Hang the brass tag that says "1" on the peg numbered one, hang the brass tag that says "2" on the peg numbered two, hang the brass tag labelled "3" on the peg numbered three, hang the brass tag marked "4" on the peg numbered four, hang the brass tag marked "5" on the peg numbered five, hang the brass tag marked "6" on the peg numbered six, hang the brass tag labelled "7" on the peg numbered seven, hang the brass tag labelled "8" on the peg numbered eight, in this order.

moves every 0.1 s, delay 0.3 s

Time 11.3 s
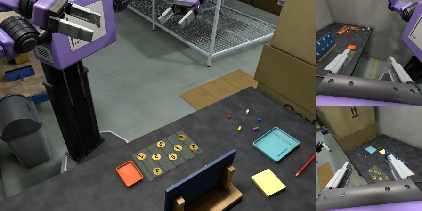C540 R462562398593537501501499400094e343590387 L512590475437537432432514572094e507557585

hold
R500503500 L500503500
R500510500e500509500 L500510500e500509500
R500519500e500519500 L500519500e500518500
R500527500e500527500 L500527500e500526500
R500530500e499529501 L500530500e501528500
R500529500e499528501 L500529500e501527500
R500524500e500524500 L500524500e500525500
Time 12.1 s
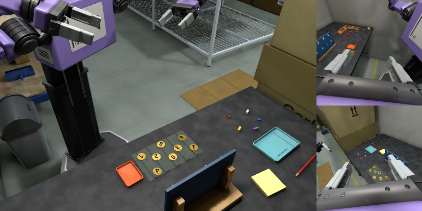C540 R462565398593537501501499400094e343593387 L512594475437537432432514572094e507560585

R500516500e502518499 L500516500e499521500
hold
hold
hold
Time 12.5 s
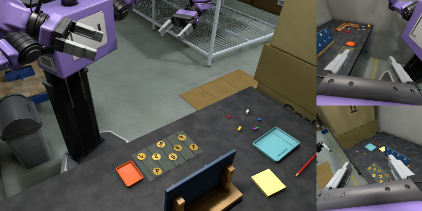C540 R462575398593537501501499400094e343603388 L512603475436537432432514572094e507569585

hold
hold
hold
hold
R501500502503500500500
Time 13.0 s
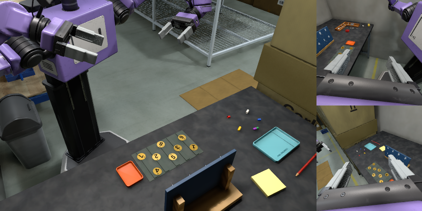C540 R462577398593537501501499400094e343605387 L512605475437537432432514572094e507572585

R504498504508500499500
R507497507515501499500
R511495509521501498500
R514493512528501498500
R517490514535501498500
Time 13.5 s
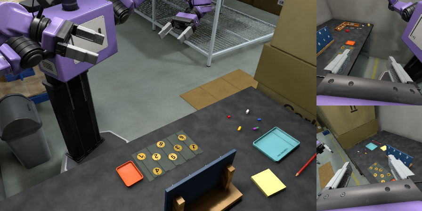C540 R463577399593536503501504400094e343605387 L512605475437537432432514572094e507572585

R519487515543502499500
R522484515550503500500
R525482515556503501500
R529479514562503503500e517483493
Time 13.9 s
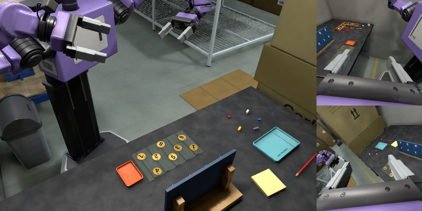C540 R468574403594532514500538408094e345602386 L512605475437537432432514572094e507572585

R532477511568503504500e521483493
R535475506574503506500e523485492
R538474500579503507500e526486492
R541475494583503509500e529486492
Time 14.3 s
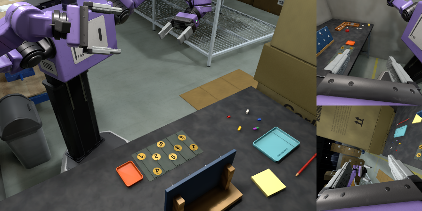C540 R477568408594520528496588453094e350596384 L512605475437537432432514572094e507572585

R544478487587502510500e532486493
R546483480591502511500e534489493
R549489472594501510500
R551498465596501509500
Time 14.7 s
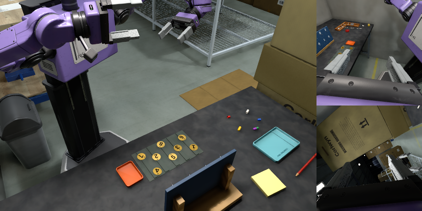C540 R490559408594498534486588545094e359590382 L512605475437537432432514572094e507572585

R551508459598502507500e541496496
R551521454598503506500e542499497
R549533453598505503500e542503498
R547545455597507501500e545505500
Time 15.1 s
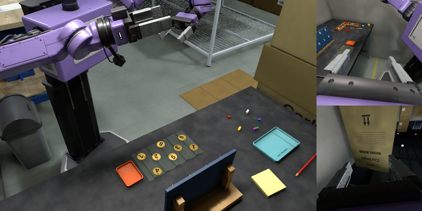C540 R507556398596479519480495598094e372587379 L512605475437537432432514572094e507572585

R548553469595510498500e552504504
R551556494589512496500e561502510
R551558517582514495500e567501516
R545566523574519496500e567505521
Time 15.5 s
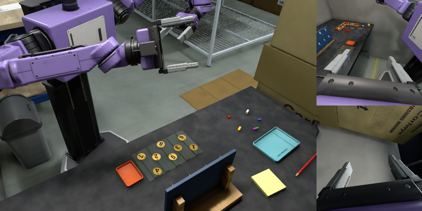C540 R525567383597481487486407533094e386587379 L512605475437537432432514572094e507572585

R533576515568525497500e562511523
R520586506562531498500
R508590504557534499500
R500589510551534499500
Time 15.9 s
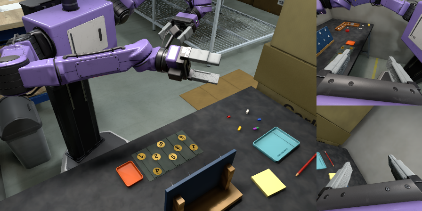C540 R542588386592503460478420444094e408588383 L512605475437537432432514572094e507572585

R493584517544533500500
R489577523538532501500
R485569524532530503500
R482561520526528504500e521522519
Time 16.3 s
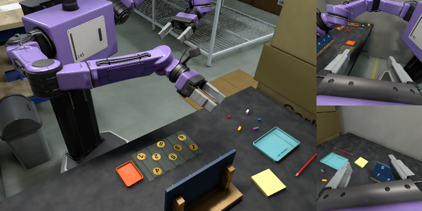C540 R545619388572537441449470419094e425595391 L512605475437537432432514572094e507572585

R481554512521525504500e514521514
R481546504516521504500e510519510
R484535499511516504500e505514506
R489522498506510503500e503511504
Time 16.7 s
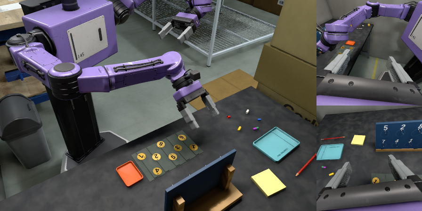C540 R540642395548562438423496436094e434603398 L512605475437537432432514572094e507572585

R494511499503505502500
hold
hold
hold
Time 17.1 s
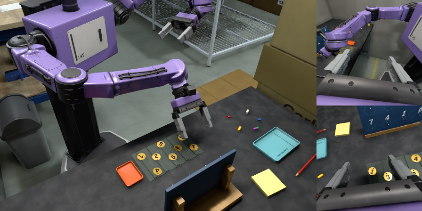C540 R535654395534571439413500451094e437608401 L512605475437537432432514572094e507573585

R500506500500499500460
R500515499500499500460
R500527499500498500462
R501534499500498500500
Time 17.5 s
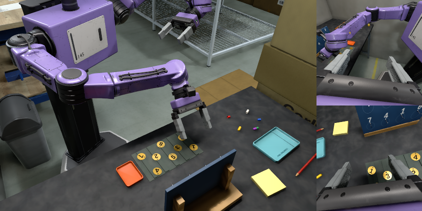C540 R534655395534572439412500452091e437609401 L512605475437537432432514572094e507572585

R501531500
R501524500500498500500
hold
R499505500
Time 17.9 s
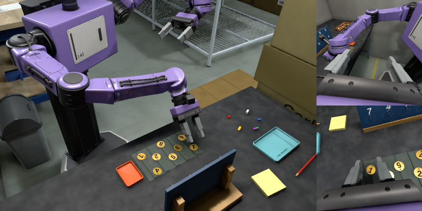C540 R535664395535572440413500450038e437613401 L512605475437537432432514572094e507572585

R499501499
hold
hold
R500506500500502500500
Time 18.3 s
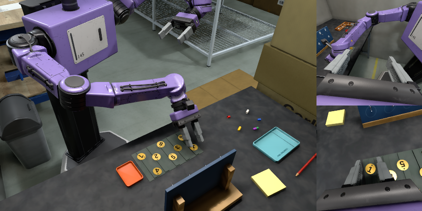C540 R535668395536572440414500449038e437616402 L512605475437537432432514572094e507572585

R500512500500504500500
R500514501
R500511500
R500507500
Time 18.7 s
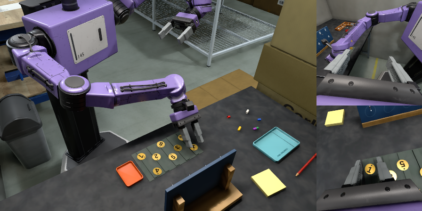C540 R535669395535572440414500450038e437616402 L512605475437537432432514572094e507572585

R499504500
hold
hold
hold
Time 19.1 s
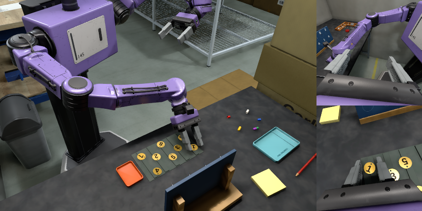C540 R535673395533572439412500452038e438618404 L512605475437537432432514572094e507572585

R500500500500500499497
R500500500500500499496
R500501500
R500501500500500500497
hold
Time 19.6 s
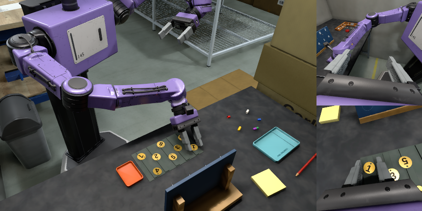C540 R535673395533572439412500452035e437619404 L512605475437537432432514572094e507572585

R500501500500500501497
hold
hold
hold
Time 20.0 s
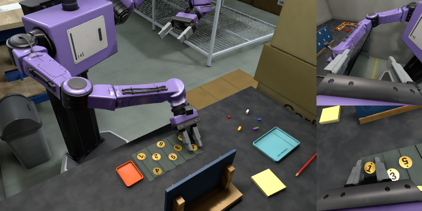C540 R535673395534571439412500452031e437619404 L512605475437537432432514572094e507572585

hold
R498492497495499496500 L500500500
R495483493489499493500
R487473480483498490500
R479470468481498488500
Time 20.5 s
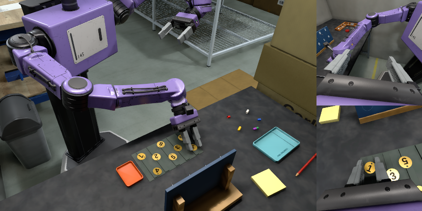C540 R535673395533571439412500452030e438619404 L512605475437537432432514572094e507572585

R473472455479498488500
R471476447479498487500
R471481441479499488500e463496472
R474485440479499488500e465502477
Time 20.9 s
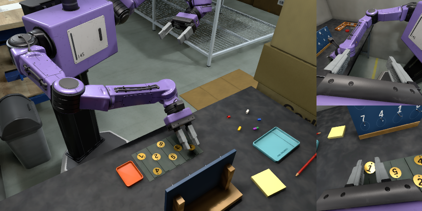C540 R530665388543554427414501450030e433615397 L512605475436537432432514572094e507572585

R480488443479498488500
R487492450479498488500
R494496463482498489500
R500498476486499492500
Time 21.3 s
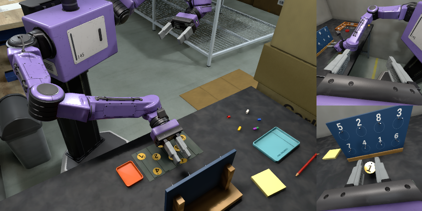C540 R520658368550528418415501448030e420613387 L512605475437537432432514572094e507573585

R503498487491499495500
hold
hold
hold
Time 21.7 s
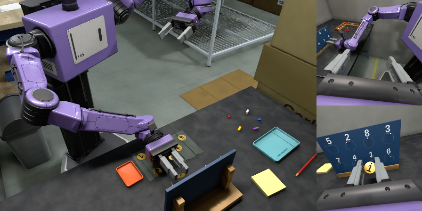C540 R519656355554504416416500446030e416616385 L512605475437537432432514572094e507572585

R503502494
R506504489
R507504488
R505503492
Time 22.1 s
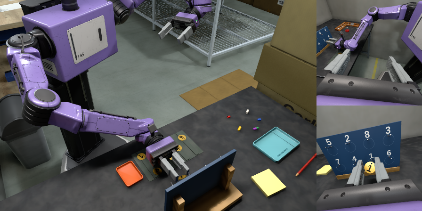C540 R519656354554502416416500446030e416616386 L512605475437537432432514572094e507572585

R503502495
R502502496
R502502496
R502503496
